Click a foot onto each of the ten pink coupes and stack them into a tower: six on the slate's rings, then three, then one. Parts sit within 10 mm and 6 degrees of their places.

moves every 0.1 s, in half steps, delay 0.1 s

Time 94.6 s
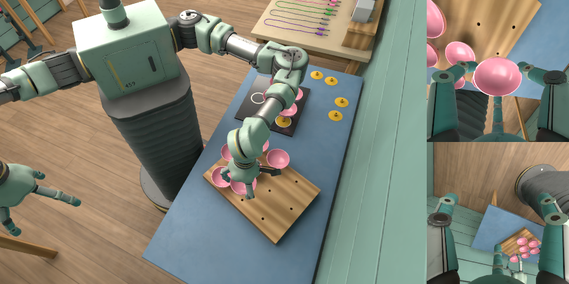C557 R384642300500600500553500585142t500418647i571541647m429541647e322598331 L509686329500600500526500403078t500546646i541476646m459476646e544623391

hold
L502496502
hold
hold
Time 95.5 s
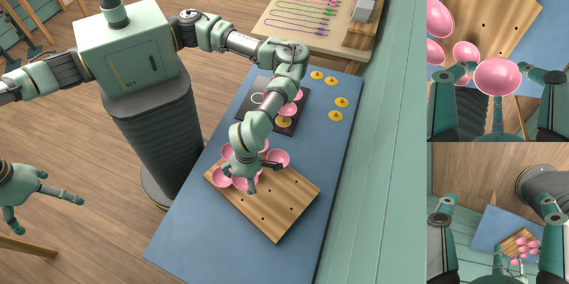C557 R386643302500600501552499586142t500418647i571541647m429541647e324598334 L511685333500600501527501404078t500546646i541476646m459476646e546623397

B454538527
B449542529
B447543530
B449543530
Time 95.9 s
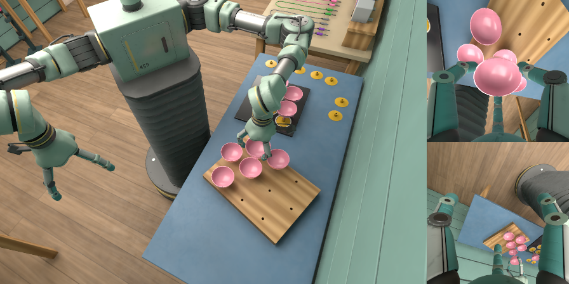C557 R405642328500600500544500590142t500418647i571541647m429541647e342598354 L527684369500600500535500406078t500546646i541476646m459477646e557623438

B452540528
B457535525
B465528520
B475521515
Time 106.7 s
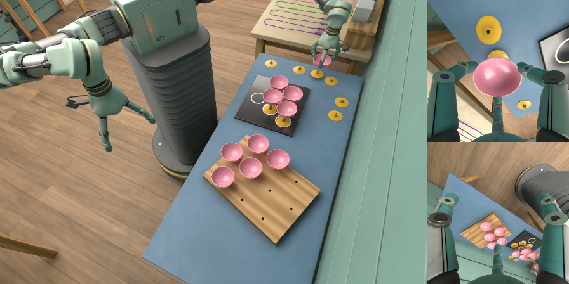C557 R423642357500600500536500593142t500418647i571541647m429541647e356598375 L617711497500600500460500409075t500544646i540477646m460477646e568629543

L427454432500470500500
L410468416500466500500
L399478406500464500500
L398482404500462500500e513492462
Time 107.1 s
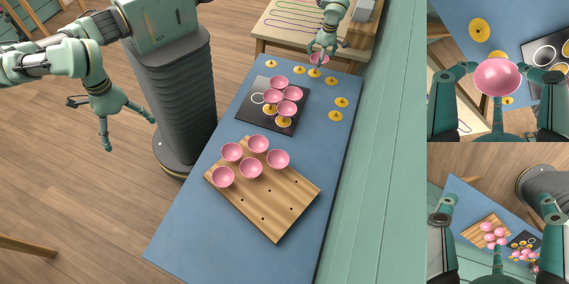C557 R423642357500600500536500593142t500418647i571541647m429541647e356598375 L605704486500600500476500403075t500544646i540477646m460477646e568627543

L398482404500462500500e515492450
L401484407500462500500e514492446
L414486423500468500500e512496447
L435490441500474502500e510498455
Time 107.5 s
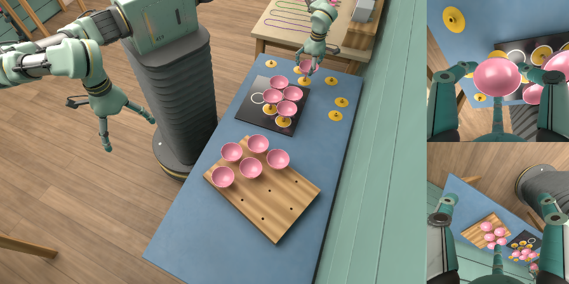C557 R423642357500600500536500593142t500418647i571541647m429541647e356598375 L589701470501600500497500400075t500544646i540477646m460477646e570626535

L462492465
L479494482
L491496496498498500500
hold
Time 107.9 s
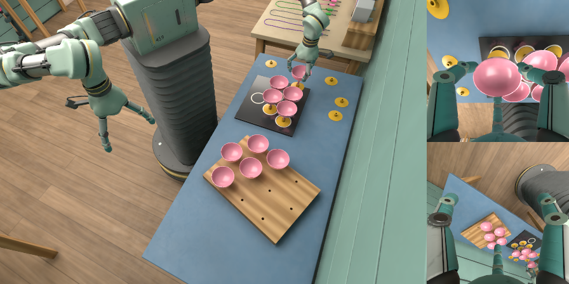C557 R423642357500600500536500593142t500418647i571541647m429541647e356598375 L583700464500600501505501400075t500544646i540477646m460477646e570626532

hold
hold
hold
hold
L500498500
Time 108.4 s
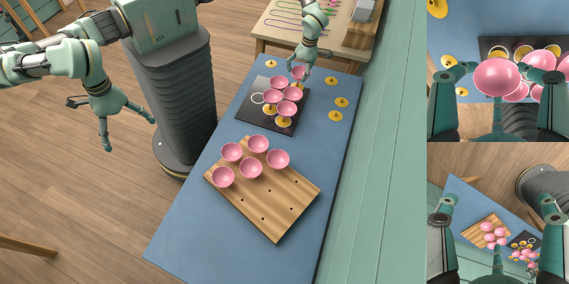C557 R423642357500600500536500593142t500418647i571541647m429541647e356598375 L582700464500600500505500400075t500544646i540477646m460477646e570626532

hold
L500498502
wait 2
L498520500502498500500
L498542500504496501500
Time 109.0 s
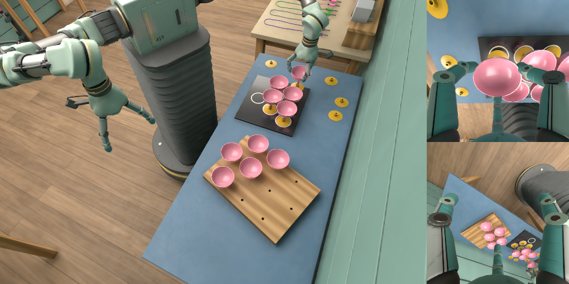C557 R423642357500600500536500593142t500418647i571541647m429541647e356598375 L583701464500600500505500400075t500544646i540477646m460477646e570626532

L498560500
L498560500
L498546500
L498528502
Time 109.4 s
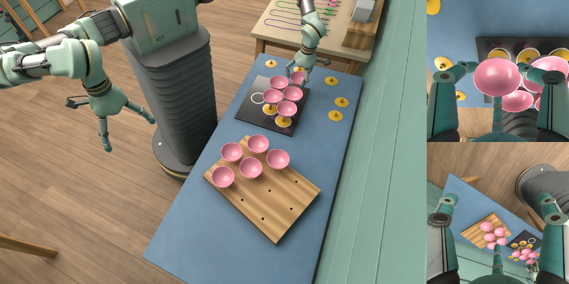C557 R423642357500600500536500593142t500418647i571541647m429541647e356598375 L583711463500600502507502400075t500544646i540477646m460477646e571630529

hold
hold
hold
hold
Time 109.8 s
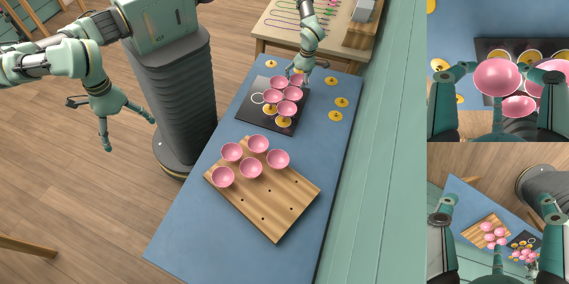C557 R423642357500600500536500593142t500418647i571541647m429541647e356598375 L583712463500600501507501400075t500544646i540477646m460477646e571630529

Lt500491499i487508498m513508498
Lt500497500i496503500m504503500
Lt500501500i501500500m499500500
Lt500502500i502499500m498499500
Lt500503500i502498500m497498500
Lt500504500i503498500m497498500
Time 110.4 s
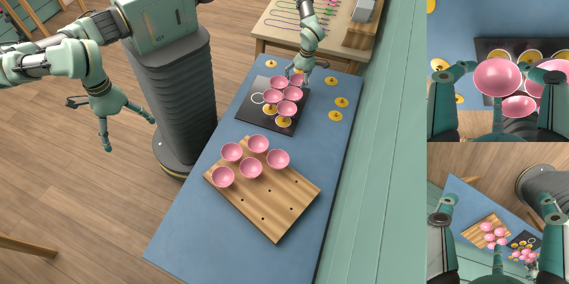C557 R423642357500600500536500593142t500418647i571541647m429541647e356598375 L583713464500600502507502400080t500547646i542476647m458476647e571631529

Lt500505500i503498500m497498500
R498498502 Li502499500
L498494500t500504500i503498500m497498500
L498476500t500503500i503498500m497498500
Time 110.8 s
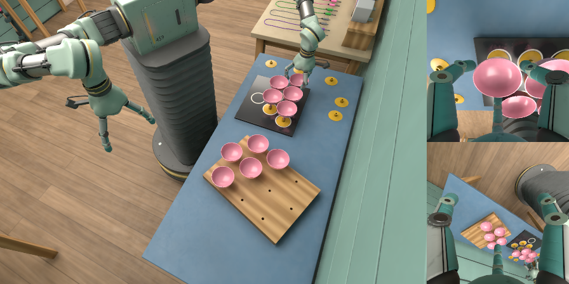C557 R423642357500600500536500593142t500418647i571541647m429541647e356598375 L583713464500600502507502400089t500552646i545474647m455474647e571631529

L496454497
L488438486
L477436469t500501500
L458454441500498500500
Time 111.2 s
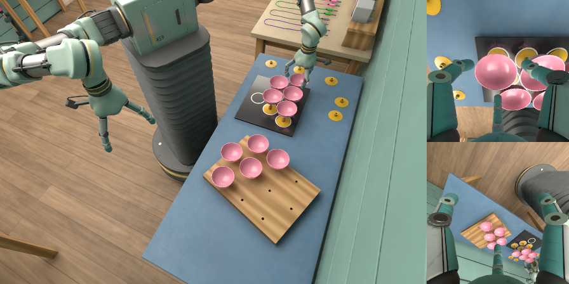C557 R423642357500600500536500593142t500418647i571541647m429541647e356598375 L581705462500600501507501400093t500554646i547472647m453473647e571628529

L441476414
L428494395
L423502388500498500500e502502387
L423504388498496500500e495506383
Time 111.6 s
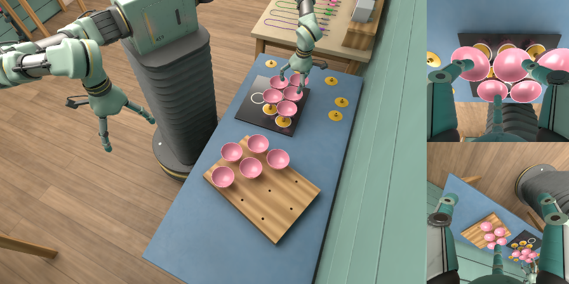C557 R423642357500600500536500593142t500418647i571541647m429541647e356598375 L571702446500600502508502400094t500555646i547472647m453472647e572627514

L423506390e489504380
L423504388e482508377
L423504388498498500500e476510378
L423504388
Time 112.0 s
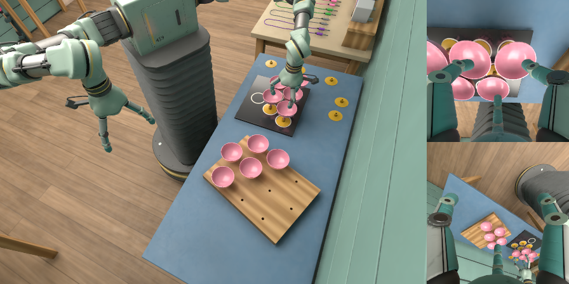C557 R423642357500600500536500593142t500418647i571541647m429541647e356598375 L560704430500600501510501400094t500555646i547472647m453472647e571628500

L423504388498498500500
L423504388
L423504390498498500500
L423504390498496500500
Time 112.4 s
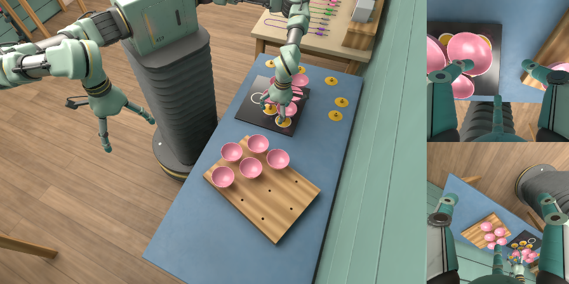C557 R423642356500600500536500593142t500418647i571541647m429541647e356598375 L546705409500600501511501401094t500555646i547472647m453472647e563630476

L424506391
L424504391
L428504395498498500500
L439502414
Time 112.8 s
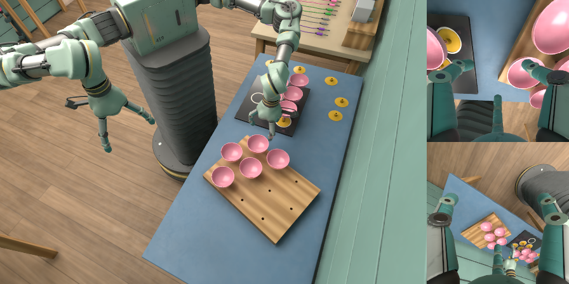C557 R423642356500600500536500593142t500418647i571541647m429541647e356598375 L534706390500600501513501401094t500555646i547472647m453472647e551632457

L455502437
L474500463
L487498483
hold
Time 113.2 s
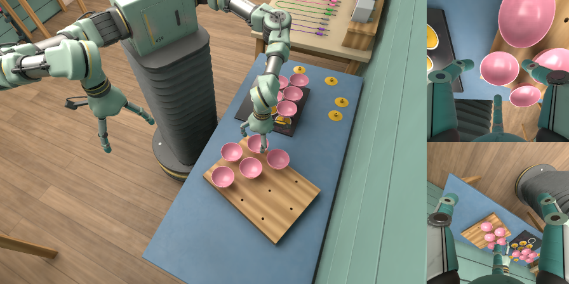C557 R423642356500600500536500593142t500418647i571541647m429541647e356598375 L528707381500600500513500401094t500555646i547472647m453472647e544633449

hold
hold
hold
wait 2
L501498504
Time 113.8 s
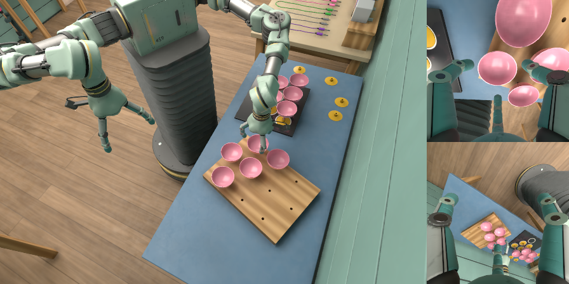C557 R423642356500600500536500593142t500418647i571541647m429541647e356598375 L527707381500600500513500401094t500555646i547472647m453472647e543633449

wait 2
L501514504
L501530504
L501544504
L501542504500498500500
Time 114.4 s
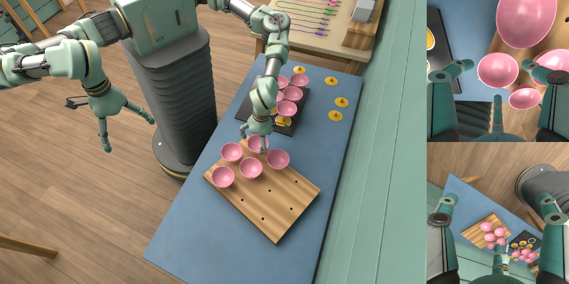C557 R423642356500600500536500593142t500418647i571541647m429541647e356598375 L528711381500600500513500401094t500555646i547472647m453472647e543636449

L501530504
hold
hold
Lt500496500i496502500m504502500
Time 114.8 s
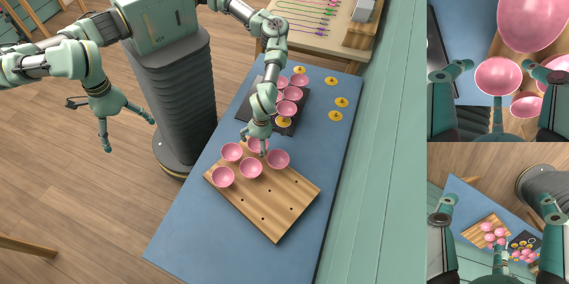C557 R423642356500600500536500593142t500418647i571541647m429541647e356598375 L528715381500600500514500401094t500555646i547472647m453472647e542638449

Lt500489500i490506500m510506500
Lt500496500i495503500m505503500
Lt500498500
Lt500498500i497502500m503502500
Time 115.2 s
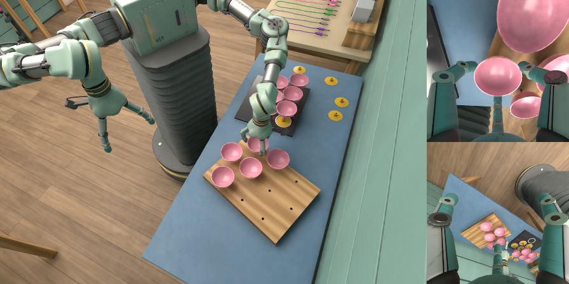C557 R423642356500600500536500593142t500418647i571541647m429541647e356598375 L528715382500600500514500401079t500548647i541476647m459476647e542638449

Lt500491499i490506498m510506498
Lt500486498i483510497m517510497
Lt500486497i482510496m518510496
L499494504t500487498
L499474504
L499448504
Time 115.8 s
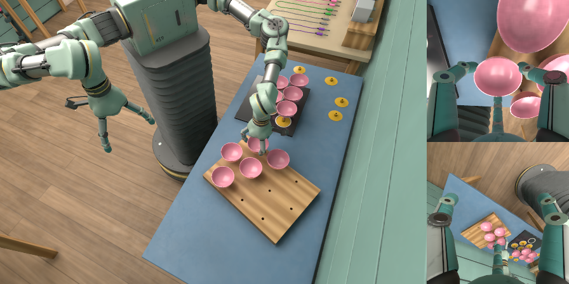C557 R423642356500600500536500593142t500418647i571541647m429541647e356598375 L528714382500600500514500401076t500546646i540477646m460477646e543638449

L501420508
L501404518500502500500
L502404547
L501418582
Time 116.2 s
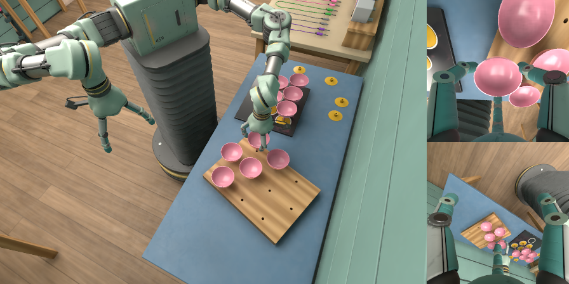C557 R423642356500600500536500593142t500418647i571541647m429541647e356598375 L528703383501600500514500401076t500546646i540477646m460477646e546629452

L503446616
L503474637500502502500
L504492645
L503502649
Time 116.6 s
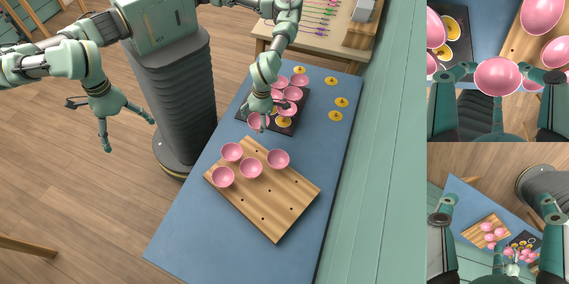C557 R423642356500600500536500593142t500418647i571541647m429541647e356598375 L528694401501600499513499401076t500546646i540477646m460477646e558624467

L505502649502502500500
L507502650
L511502648502502500500
L514502647
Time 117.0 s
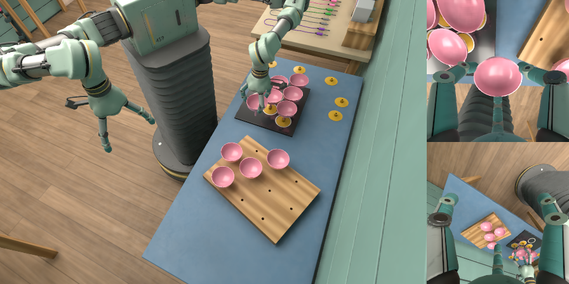C557 R423642356500600500536500593142t500418647i571541647m429541647e356598375 L529695425500600499512499401076t500546646i540477646m460477646e567624487

L518502648502502500500
L522502646
L528502645502502500500
L531504644
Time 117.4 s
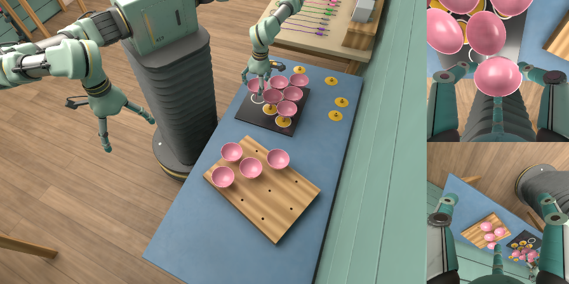C557 R423642357500600500536500593142t500418647i571541647m429541647e356598375 L533695449500600500511500401076t500546646i540477646m460477646e572625509

L535504643500502500500
L537502641500502500500
L543502640
L548502639502502500500
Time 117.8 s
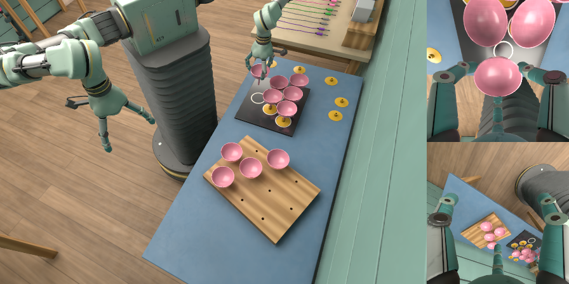C557 R423642357500600500536500593142t500418647i571541647m429541647e356598375 L539696472500600499510499400076t500546646i540477646m460477646e569626538

L552502638
L554502636502502500500
L556502636
L557502634500502500500
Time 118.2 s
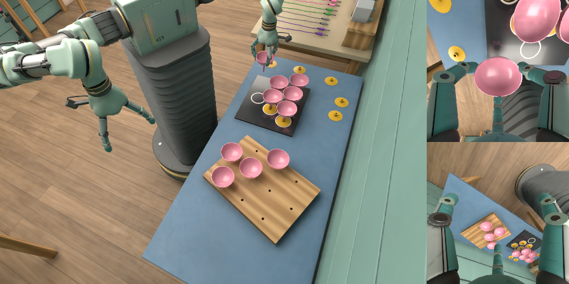C557 R423642357500600500536500593142t500418647i571541647m429541647e356598375 L548697494500600500509500400076t500546646i540477646m460477646e556629567

L557502634
L555500630500504498500
L549500613e418500572
L539500586e440498550
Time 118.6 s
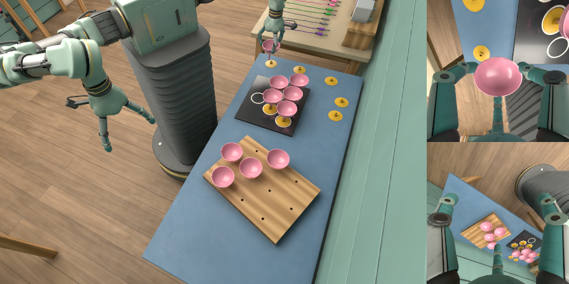C557 R423642357500600500536500593142t500418647i571541647m429541647e357598375 L557697516499600499508499400076t500546646i540477646m460477646e539629586

L523498551e467504524
Le488498508
hold
L498498502
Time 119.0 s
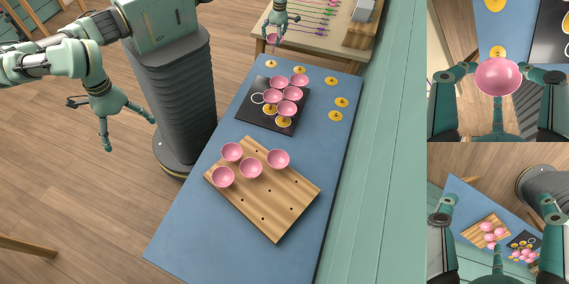C557 R423642357500600500536500593142t500418647i571541647m429541647e357598374 L562698524500600500507500400076t500546646i540477646m460477646e535629589

L498498502
hold
hold
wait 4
L498522500502500500500
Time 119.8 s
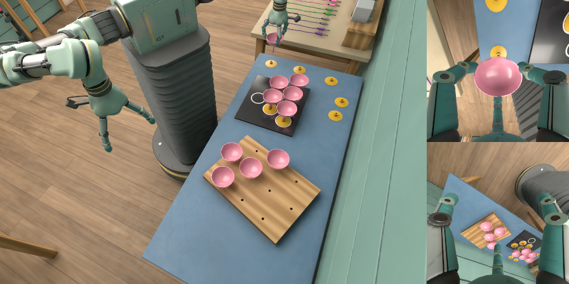C557 R423642357500600500536500593142t500418647i571541647m429541647e357598374 L562698525500600500507500400076t500546646i540477646m460477646e534629589

L498548500
L496568499502500498500e517512487
L498568500e514516488
L498552502i484511497m518509497
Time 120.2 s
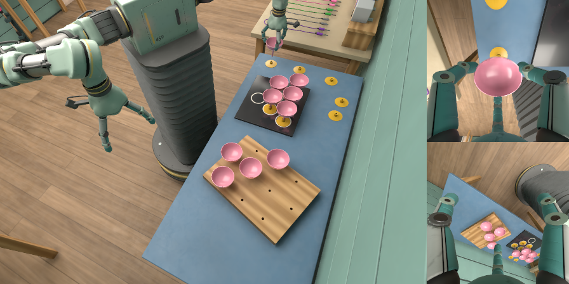C557 R423642357500600500536500593142t500418647i571541647m429541647e357598374 L561707524500600501507501400076t500546646i540477646m460477646e537630588

L498536502
L498522502
L498516500
hold
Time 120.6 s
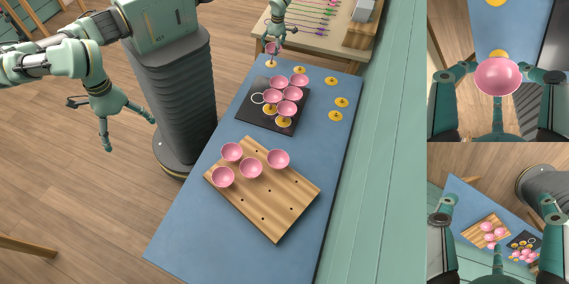C557 R423642357500600500536500593142t500418647i571541647m429541647e357598374 L561713524501600501507501400076t500546646i541477646m461477646e538631587

Li482509496
hold
hold
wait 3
L496498499
